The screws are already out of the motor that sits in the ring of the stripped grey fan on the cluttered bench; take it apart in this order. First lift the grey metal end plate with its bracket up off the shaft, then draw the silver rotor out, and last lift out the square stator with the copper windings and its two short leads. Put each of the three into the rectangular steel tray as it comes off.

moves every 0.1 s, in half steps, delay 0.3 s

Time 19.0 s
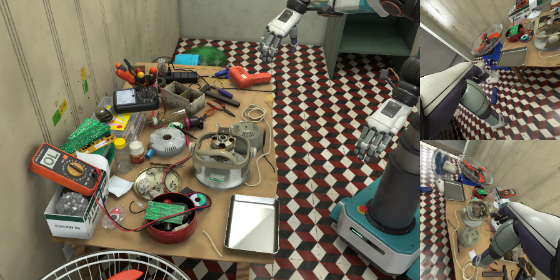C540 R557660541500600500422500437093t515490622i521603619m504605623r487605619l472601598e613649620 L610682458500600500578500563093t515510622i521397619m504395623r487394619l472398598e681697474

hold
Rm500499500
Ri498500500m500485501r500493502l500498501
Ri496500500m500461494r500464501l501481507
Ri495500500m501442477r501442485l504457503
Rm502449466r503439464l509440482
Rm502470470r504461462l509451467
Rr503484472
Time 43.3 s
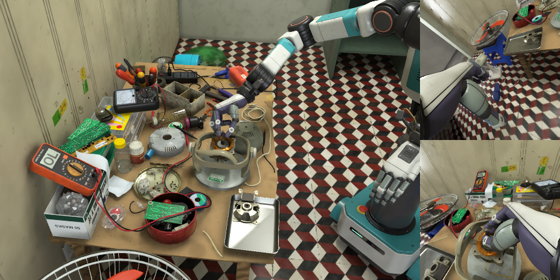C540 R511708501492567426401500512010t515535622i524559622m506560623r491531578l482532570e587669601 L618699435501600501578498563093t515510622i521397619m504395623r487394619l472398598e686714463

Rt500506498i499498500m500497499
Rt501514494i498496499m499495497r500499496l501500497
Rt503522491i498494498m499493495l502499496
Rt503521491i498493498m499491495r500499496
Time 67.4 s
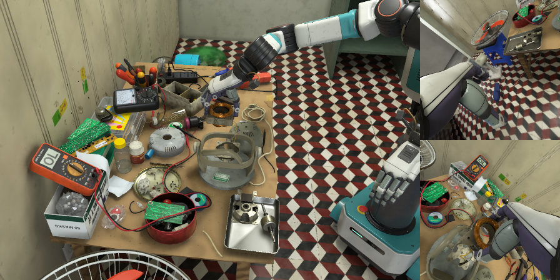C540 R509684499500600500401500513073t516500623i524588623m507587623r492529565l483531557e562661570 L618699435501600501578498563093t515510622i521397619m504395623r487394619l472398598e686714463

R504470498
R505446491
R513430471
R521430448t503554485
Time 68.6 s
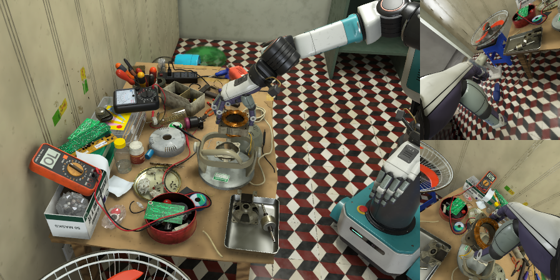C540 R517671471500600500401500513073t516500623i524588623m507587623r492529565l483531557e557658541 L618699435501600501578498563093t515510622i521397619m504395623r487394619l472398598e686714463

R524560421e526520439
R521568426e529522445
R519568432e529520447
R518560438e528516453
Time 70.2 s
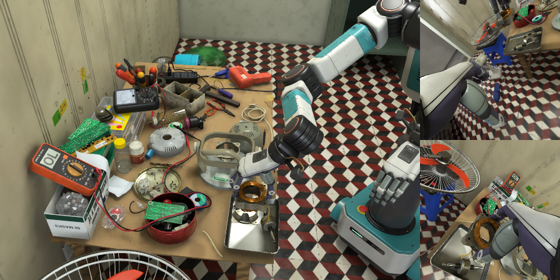C540 R528700430500600500401500513073t515500623i524588623m507588623r492529565l483531557e569666508 L618699435501600501578498563093t515510622i521397619m504395623r487394619l472398598e686714463

hold
hold
R495518492506490499500
R491544487510482499500
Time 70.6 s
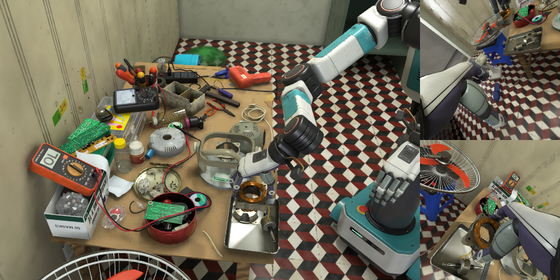C540 R528700430500600500401500513073t515500623i524588623m507588623r492529565l483531557e569666508 L618699435501600501578498563093t515510622i521397619m504395623r487394619l472398598e686714463

R495564486508488499500
R499572488
R499574490
R499572492
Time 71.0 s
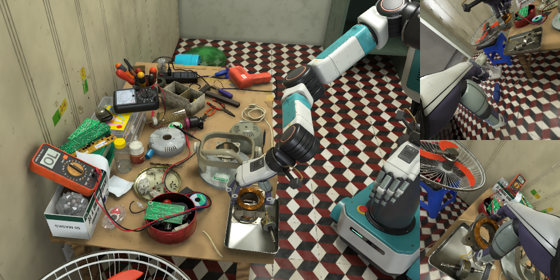C540 R526707429501600505400500505073t514500623i524588623m507588623r492529565l483531557e570666506 L618699435501600501578498563093t515510622i521397619m504395623r487394619l472398598e686714463

R502566496
R502558500
R500546500t505553485
R500532500e505504493
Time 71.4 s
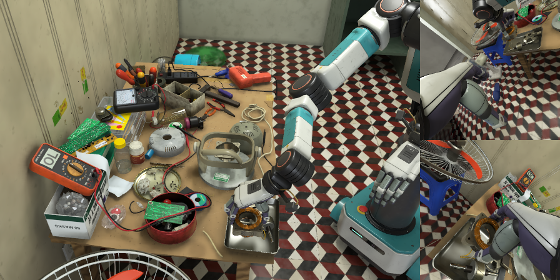C540 R526724427501600505400500505073t515500623i524588623m507588623r492529565l483531557e575671503 L618699435501600501578498563093t515510622i521397619m504395623r487394619l472398598e686714463

R502524500e504502496
R500518502e504502498
hold
R502500500
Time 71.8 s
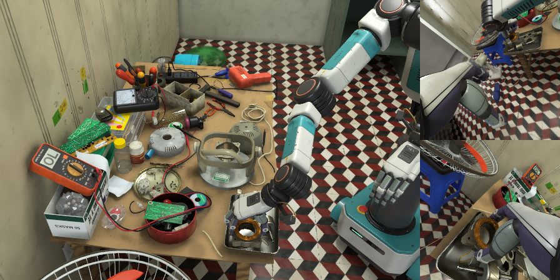C540 R526734426501600505400500505073t516500623i524588623m507587623r492529565l483531557e578674501 L618699435501600501578498563093t515510622i521397619m504395623r487394619l472398598e686714463

hold
hold
R500498500
R500500500t502537495i498478500m499481498r500500499
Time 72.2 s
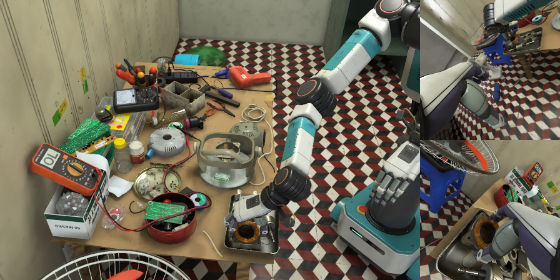C540 R526736427500600505400500505073t516500623i524588623m507588623r492529565l483531557e579674501 L618699435501600501578498563093t515510622i521397619m504395623r487394619l472398598e686714463

Rt500509501i499495501m500496500
Rt500499500i500501500m500501500r499500500l499500500
Rr499500500l499500500
Rt500501500m500501500r500500499l501500500
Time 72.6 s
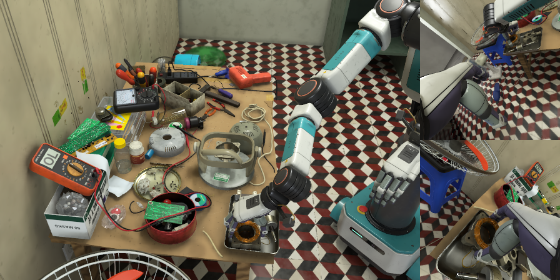C540 R526736427501600505400500505073t516500624i524589623m506588624r492529565l483531557e579674500 L618699435501600501578498563093t515510622i521397619m504395623r487394619l472398598e686714463

R502498500t500501500i500501500r501500500l501500500
R500496500t500498500i500503500m501504500
Rt500497499i500506499m500508500r500500503l500500502
R500490500t500496499i500508498m500510499r500499505l500500508
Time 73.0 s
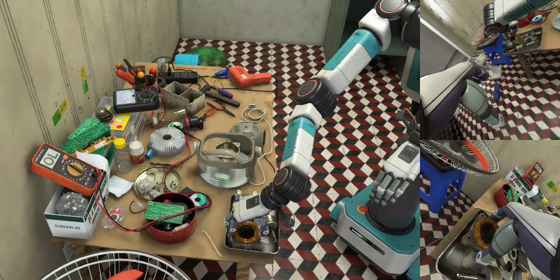C540 R526736427501600505400500505078t516497623i524591623m506590623r492529565l483531556e579674500 L618699435501600501578498563093t515510622i521397619m504395623r487394619l472398598e686714463

R500474502t500499499i500505499m500506499r499502509l500500506
R500456502t500501500i500501500m500502500r499502507l500501509
R500440500t500503500m500499500r499501504
R504428502r500501503l500502507
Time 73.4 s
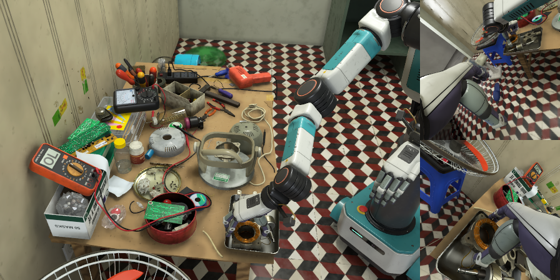C540 R526735426500600505400500505089t515494622i524598621m507598623r492528569l483530561e579674501 L618699435501600501578498563093t515510622i521397619m504395623r487394619l472398598e686714463

R513416509r500501503
R526412516l500501502
R541416526498504500500l500500502e475492535
R554426535496510500500
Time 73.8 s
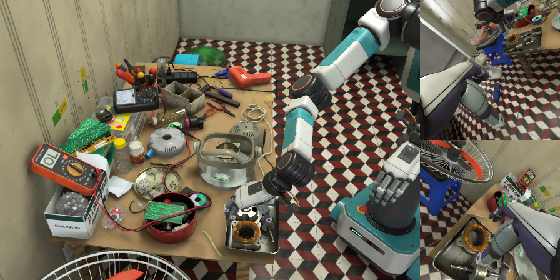C540 R527721427500600505400500505086t516497622i524598621m507598623r491530576l482532568e575672503 L618699435501600501578498563093t515510622i521397619m504395623r487394619l472398598e686714463

R560440540496510498500
R558454539496508498500
R543468530496506500500
R528478517498504500500
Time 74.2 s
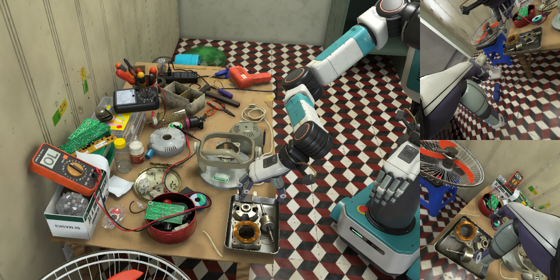C540 R537703433500600502400500509086t516497622i524598621m507598623r491531578l482532570e570670510 L618699435501600501578498563093t515510622i521397619m504395623r487394619l472398598e686714463

R513490509
R504498502
hold
hold
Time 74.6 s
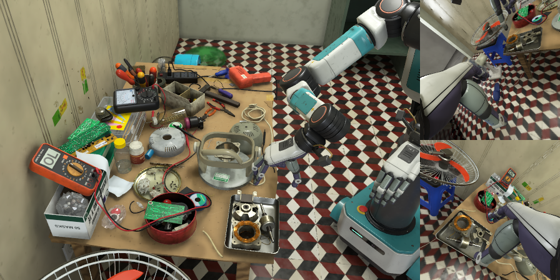C540 R545697438500600499401500513086t516497622i524598621m507598623r491531578l482532570e570673515 L618699435501600501578498563093t515510622i521397619m504395623r487394619l472398598e686714463

hold
hold
hold
hold
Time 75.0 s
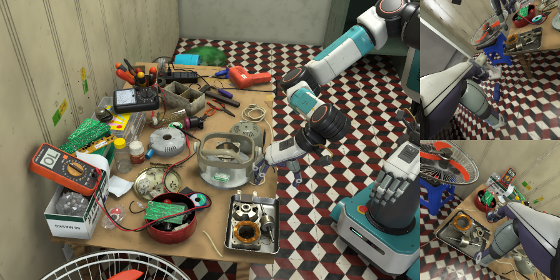C540 R545697438500600500401500513086t516497622i524598621m507598623r491531578l482532570e570673515 L618699435501600501578498563093t515510622i521397619m504395623r487394619l472398598e686714463

hold
hold
hold
hold
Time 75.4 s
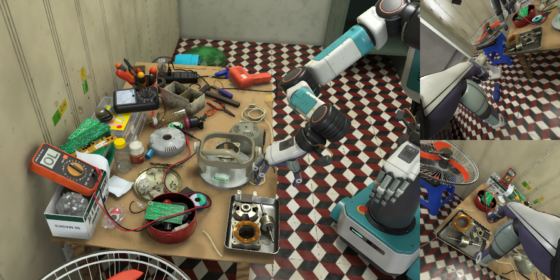C540 R545697438500600500401500513086t516497622i524598621m507598623r491531578l482532570e570673515 L618699435501600501578498563093t515510622i521397619m504395623r487394619l472398598e686714463

hold
hold
hold
hold
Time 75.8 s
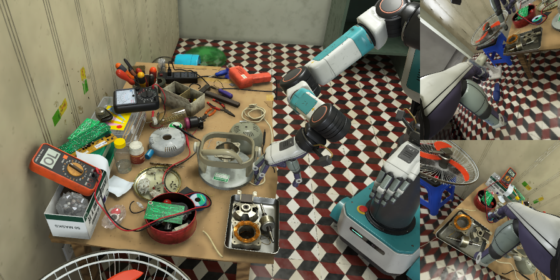C540 R545697438500600500401500513086t516497622i524598621m507598623r491531578l482532570e570673515 L618699435501600501578498563093t515510622i521397619m504395623r487394619l472398598e686714463

done
